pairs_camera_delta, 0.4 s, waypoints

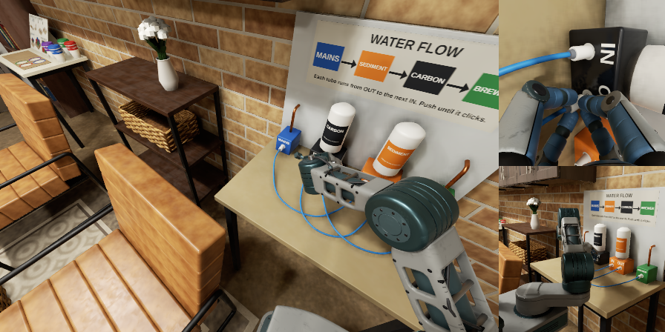R 311 9 825, 44 4 90, 85 -34 -41, 12, tips 0 -21 156, 7 0 157, 0 10 158, -20 0 156. Base. Camera 656, 0 -70 -72

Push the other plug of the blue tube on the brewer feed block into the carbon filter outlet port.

position x=+4 y=-3 z=+5 rotation rx=+2.4 ry=+1.0 rz=-1.1 grip=-12 thumb thumb_x=+0 thumb_y=+19 thumb_z=-10 index index_x=-32 index_y=+0 index_z=-25 middle middle_x=+0 middle_y=-33 middle_z=-25 ring ring_x=+31 ring_y=+0 ring_z=-20 | base forward=+0 left=+0 turn_left=+0.0
